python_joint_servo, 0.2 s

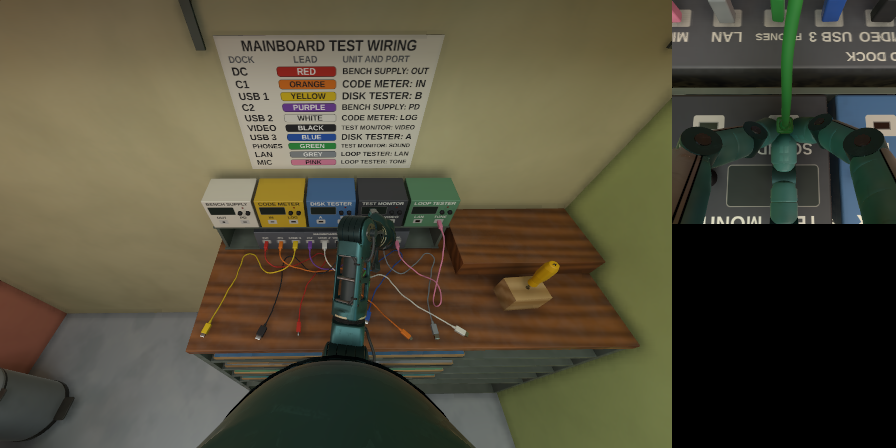R joints 7 19 109 -30 -93 -62, 613 -101 164, 80 1 -60, 29 87 40, 1, tips 0 -12 152, 11 7 152, -1 0 146. Torso joints 722. Base. Head 0 50. Camera 105 0 763, 64 0 -77, 0 -100 0
arm.servo_j([0.113, 0.333, 1.902, -0.523, -1.630, -1.080])
arm.gripper.move(0.001)
arm.move_thumb(0.000, -0.012, 0.152)
arm.move_index(0.011, 0.007, 0.152)
arm.move_middle(-0.001, 0.000, 0.146)
torso.move(0.722)
base.move(0.000, 0.000, 0.000)
head.move(0.001, 0.873)

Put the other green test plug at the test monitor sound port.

arm.servo_j([0.111, 0.336, 1.884, -0.523, -1.616, -1.069])
arm.gripper.move(0.000)
arm.move_thumb(0.000, 0.002, 0.145)
arm.move_index(-0.006, -0.004, 0.141)
arm.move_middle(0.005, -0.003, 0.142)
head.move(0.000, 0.871)
